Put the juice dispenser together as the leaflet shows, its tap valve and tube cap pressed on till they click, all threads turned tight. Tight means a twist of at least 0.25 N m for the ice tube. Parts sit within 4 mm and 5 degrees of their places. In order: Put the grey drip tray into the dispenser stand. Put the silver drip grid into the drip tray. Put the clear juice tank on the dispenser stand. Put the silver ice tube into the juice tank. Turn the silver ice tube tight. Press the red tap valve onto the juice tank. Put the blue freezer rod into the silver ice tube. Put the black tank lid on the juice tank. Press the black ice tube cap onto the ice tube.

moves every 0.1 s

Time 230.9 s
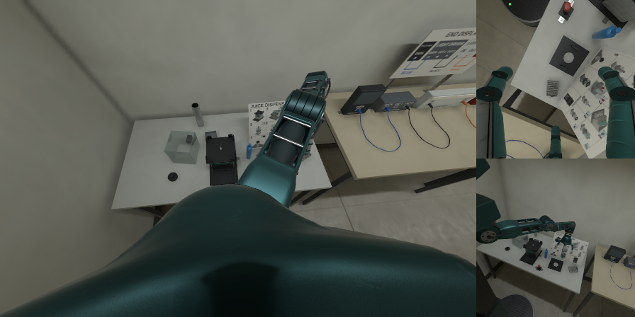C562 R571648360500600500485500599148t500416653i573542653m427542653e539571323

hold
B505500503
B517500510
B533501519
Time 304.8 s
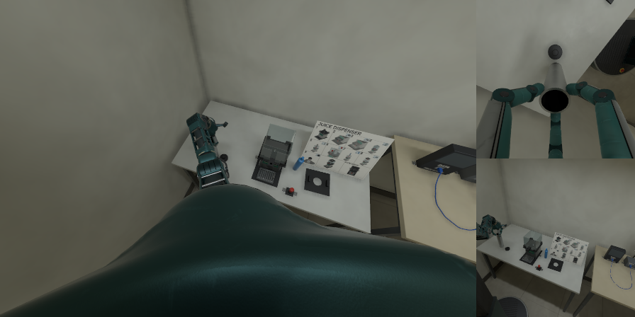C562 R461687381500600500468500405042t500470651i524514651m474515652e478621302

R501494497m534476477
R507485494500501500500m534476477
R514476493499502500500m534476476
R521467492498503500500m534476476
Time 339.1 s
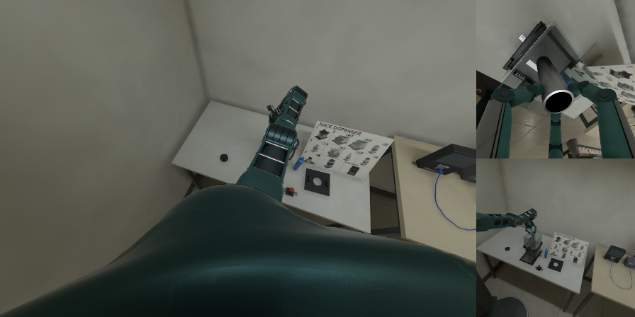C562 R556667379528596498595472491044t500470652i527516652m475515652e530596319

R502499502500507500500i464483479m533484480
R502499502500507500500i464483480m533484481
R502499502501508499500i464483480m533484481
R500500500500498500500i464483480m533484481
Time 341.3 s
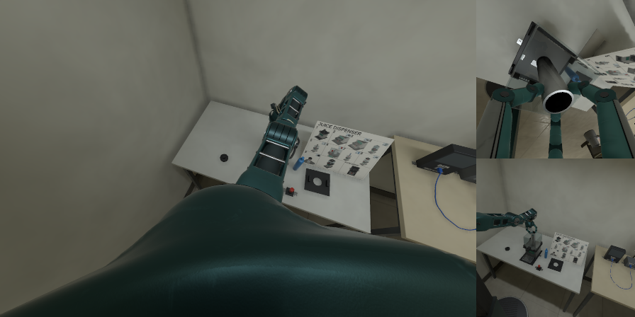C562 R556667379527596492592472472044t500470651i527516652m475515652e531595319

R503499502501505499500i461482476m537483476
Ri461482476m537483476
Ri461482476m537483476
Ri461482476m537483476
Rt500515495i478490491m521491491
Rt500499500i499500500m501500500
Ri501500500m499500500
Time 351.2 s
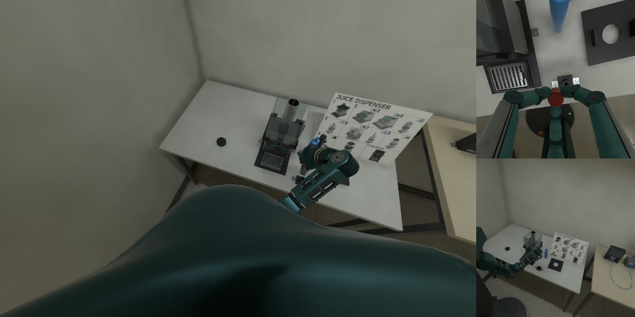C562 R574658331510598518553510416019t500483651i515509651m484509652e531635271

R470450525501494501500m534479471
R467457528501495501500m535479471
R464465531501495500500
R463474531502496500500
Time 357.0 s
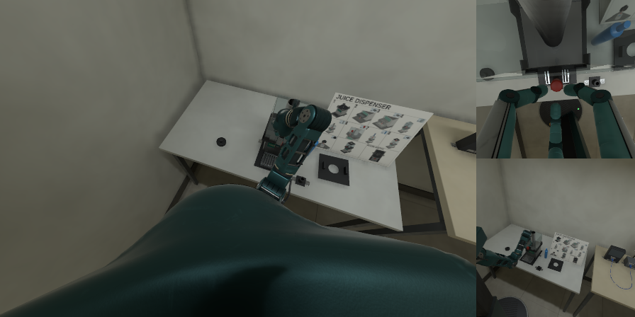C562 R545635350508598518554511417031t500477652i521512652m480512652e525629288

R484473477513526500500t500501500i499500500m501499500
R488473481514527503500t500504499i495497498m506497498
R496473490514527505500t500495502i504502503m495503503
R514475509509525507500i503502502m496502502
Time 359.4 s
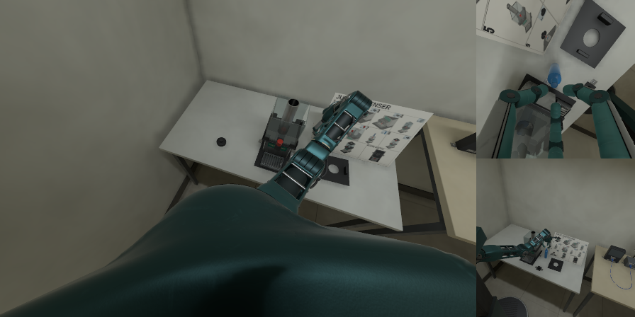C562 R597646365500600500471500404030t500477652i520511652m480511653e548604301

R500523503
R500528503
R500522502
R500513500
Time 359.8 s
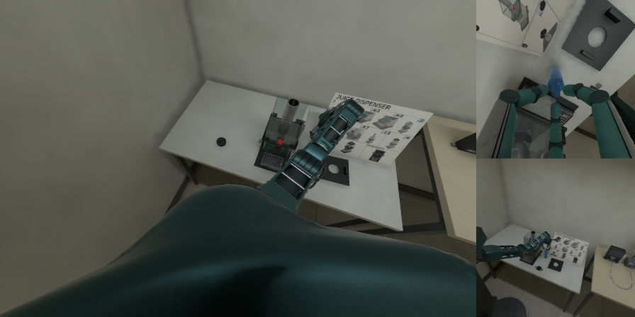C562 R597656366500600499471499404030t500477653i520511652m480511653e547605301

hold
hold
R500500500t500503500i498499500m503498500
R500501500t500505500i496498500m505497500
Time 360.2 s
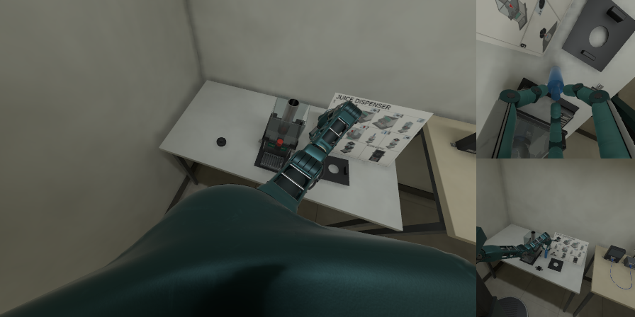C562 R597657366500600500471500404029t500477653i520511652m480511653e547605301

Rt500505500
R500501500t500505500i496498500m505497500
Rt500505500i496498500m505497500
Rt500505500i496498500m505497500
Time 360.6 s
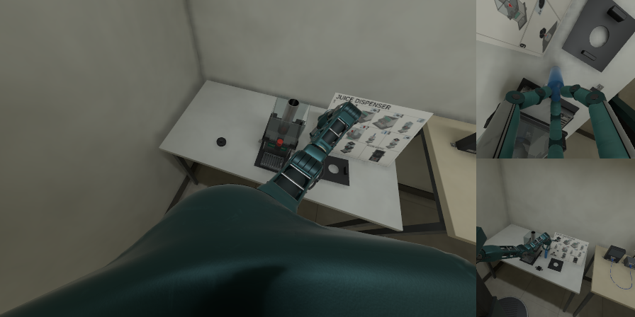C562 R597657366500600500471500404017t500484653i515509652m486508653e547605301

Rt500505500i496498500m505497500
Rt500500499i498499500m501500500
Rt500511494i486492492m515491491
R500501500t500522486i473485480m528484478
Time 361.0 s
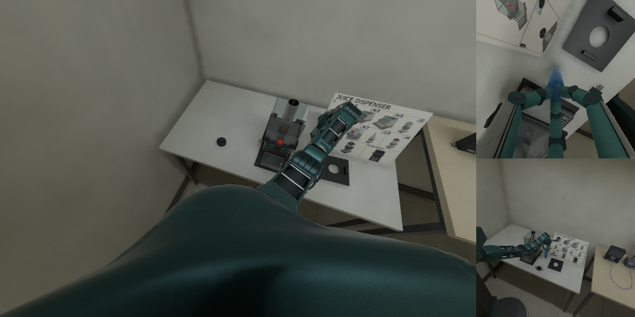C562 R597657366500600500471500404011t500486652i512507652m489506653e547605301

Rt500530480i465480469m536479467
Rt500524486i472484478m529483476
Rt500520489i476486483m525485481
hold
R500497500
R500486501
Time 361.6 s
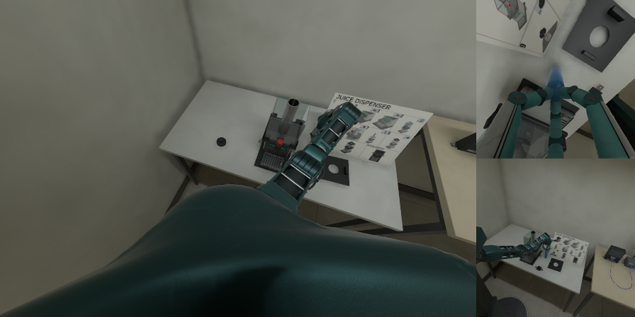C562 R597657366500600500471500404009t500487652i512507652m490506652e547605301

R499472501
R496457502500498500500
R492447501500497501500t500522487i474485481m527484479
R488438500499497501500t500524485i471483477m530482475
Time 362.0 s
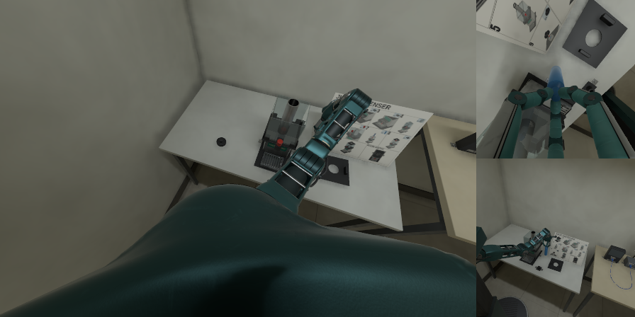C562 R596642366500600500473500404009t500487652i512507652m490506652e548602302

R486434497498496501500t500527482i468481473m533481471
R483433495498496501500t500528482i467481472m534480470
R482433494497496501500
R482433495497496500500
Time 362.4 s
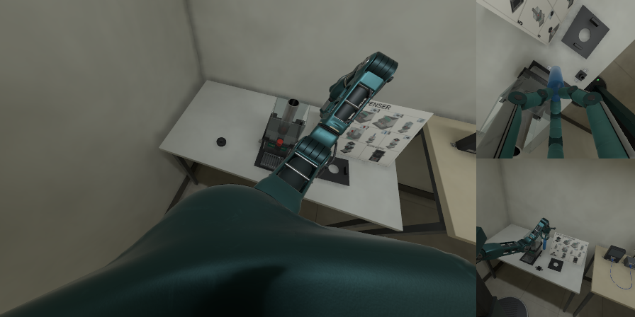C562 R589615365499600498478498403009t500487651i512507651m490506652e550594307

R484432498497495500500
R486434508498493500500
R488437520498492500500
R482443528500490499500
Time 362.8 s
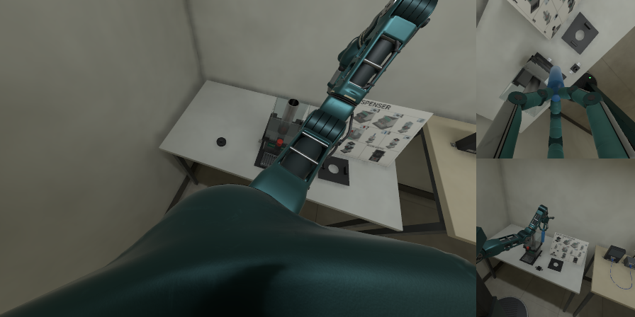C562 R584589368500600495487495401009t500487651i512507651m490506652e551574314

R472450529502488498500
R461462521504487498500
R455473512504487498500
R457486507503488499500
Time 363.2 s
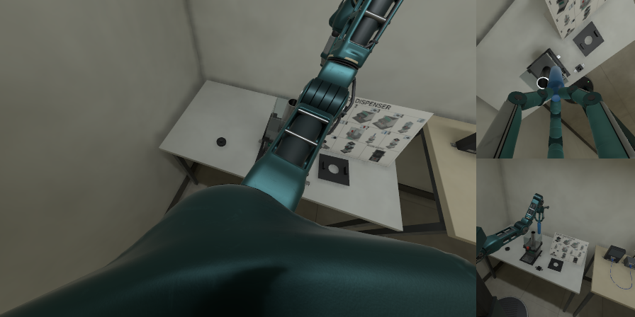C562 R570572376504600499504499400009t500487651i512507651m490506652e544562320

R462495507501489500500
R472501506500492501500
R480503504500494501500
R489502501
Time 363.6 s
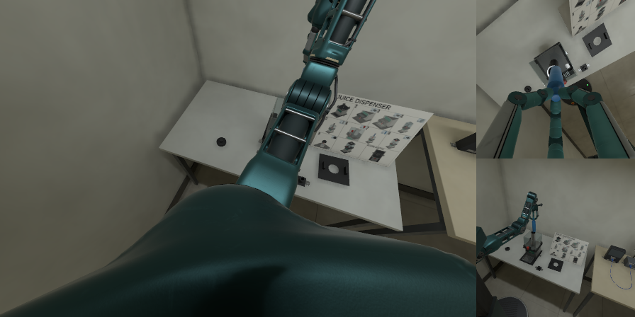C562 R557572379504600501516500401009t500487651i512507651m490506652e538565323

R496500500500499501500
hold
hold
R500503500499500502500
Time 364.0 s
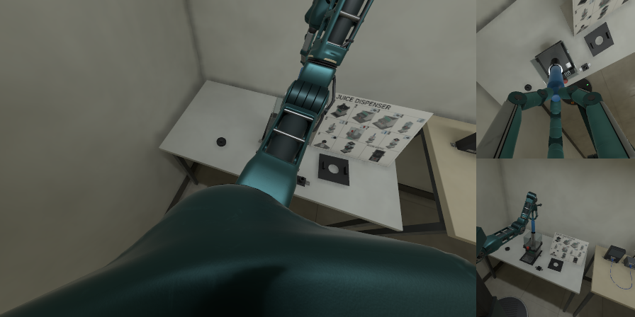C562 R556572379503600501517500402009t500487651i512507651m490506652e538565324

R499507500499500503500
R500510500
R500512500500500501500
R500518500
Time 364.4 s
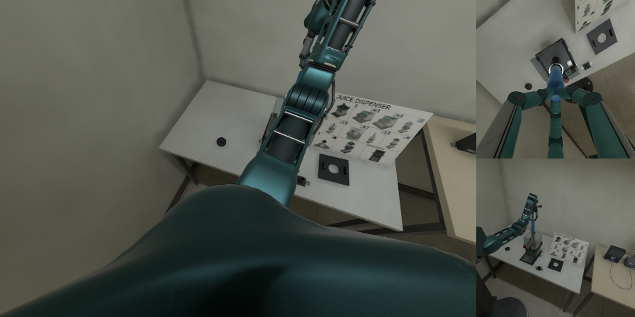C562 R556576379500600500517500402009t500487651i512507651m490506652e539567323

R500525500
R500535500
R500543500
R500548499
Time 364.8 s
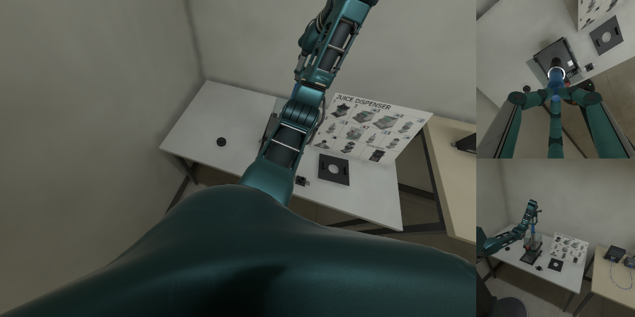C562 R556589379500600500517500402009t500487651i512507651m490506652e538579321

R500547500
R500543500
R500536500i468480471m533479469
R499525499
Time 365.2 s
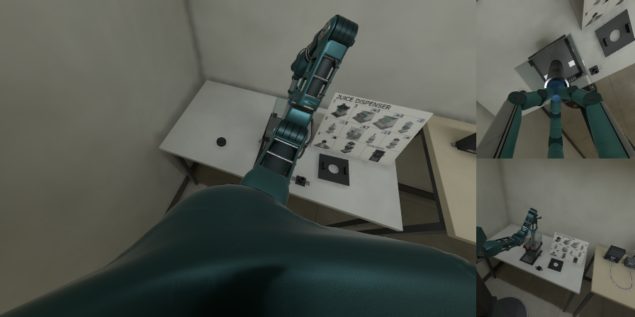C562 R556607379499600500517500402009t500487651i512507651m490506652e536592317

R500516499
R500509500
R500505500i468480472m533479470
Ri468480472m533479470
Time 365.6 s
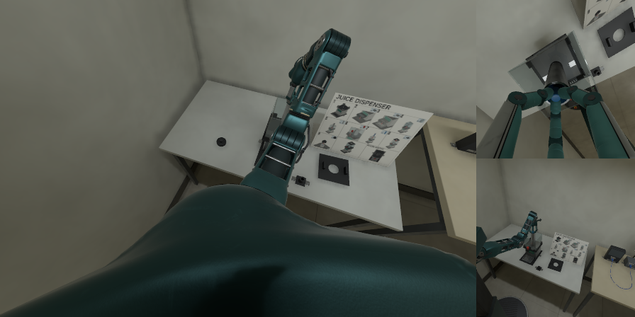C562 R556612379500600500517500402009t500487651i512507651m490506652e535595316

Ri468480471m533479469
Ri468480472m533479470
Ri468480471m533479469
R499501500t500521488i474484481m527483479
R499502500t500508497i490494495m510494495
Rt500499500i501500500m499500500
Rt500499500
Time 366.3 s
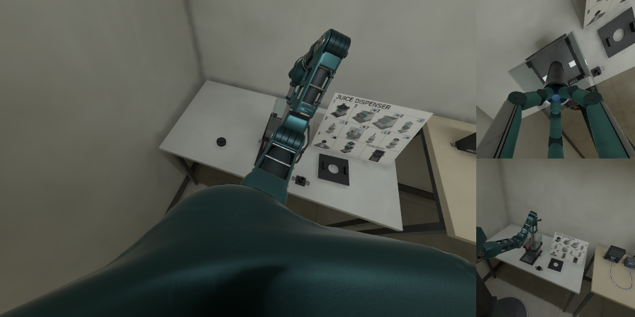C562 R556612379500600500517500402011t500487652i513508652m489506652e535596316

Rt500498500i501500499m498501500
R499501501t500497500i501501500m497501500
R499500501t500495500i503502500m496503500
R499498501t500494500m495503500
R499495500t500494501i504502500m495503501
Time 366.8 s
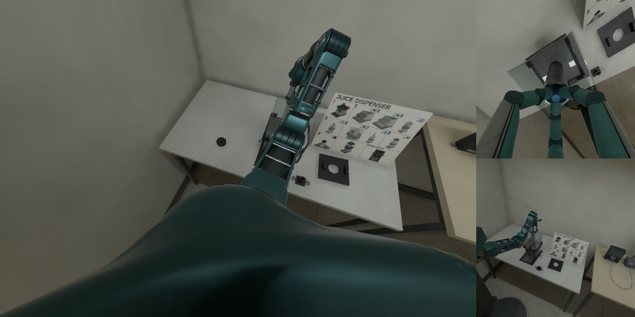C562 R556612379500600500517500402014t500485650i514508651m488507651e535595316

Rm495503501
Rt500496501i501500500m498501501
Rt500499500m499501500
Rt500501500
hold
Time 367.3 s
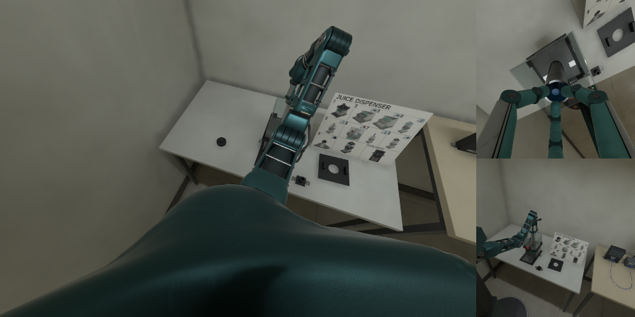C562 R556611379500600500517500402022t500480651i517510651m483510652e535595317

Rt500499501m501500500
R501493500i501501501
R503481500500501500500t500497501i502501501m498501501
R516480498501506500500t500497501i504502501m496502501
R536493495501513501500t500497500m495503500
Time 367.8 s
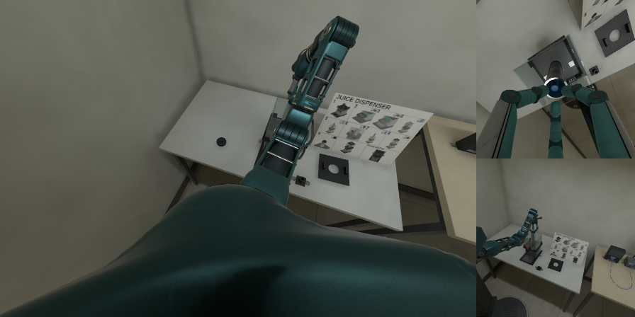C562 R558605379500600500514500401026t500478653i518511652m482510652e537591317

R551511489501518502500m497502500
R558524484501521501500
R556534478502523501500
R550539475504523501500
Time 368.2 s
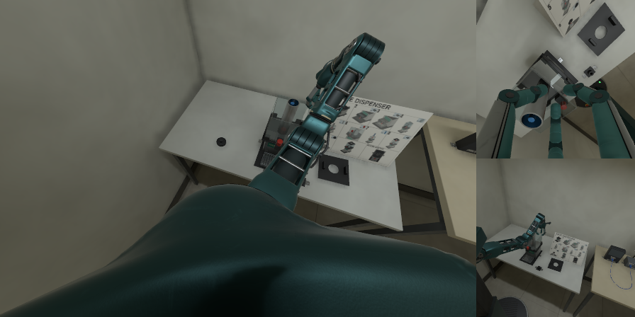C562 R580613373497600502486502401031t500476652i521512653m479512652e546593311

R543545473505522501500
R536551473506521500500
R532556473507519499500
R530558473507517498500
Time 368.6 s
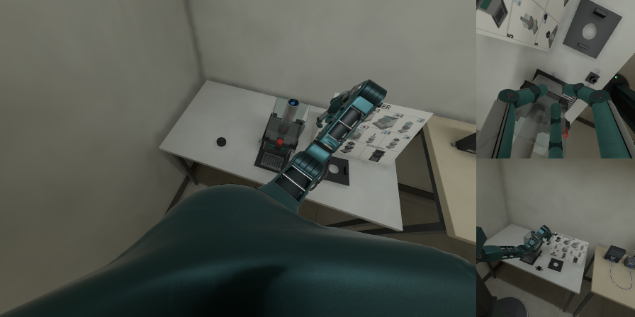C562 R596634362498599511457509410031t500476652i521512653m479512652e548607298

R530556474506515498500
R531556474506514499500
R530554474506513499500
R527550476506512499500
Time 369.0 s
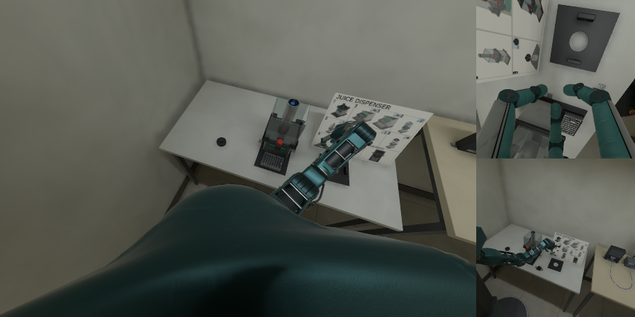C562 R609657352502598519440517422031t500476652i521512653m479512652e547618287

R522543481505511499500
R517538485504510499500
R512531489503507499500
R506524493502504499500
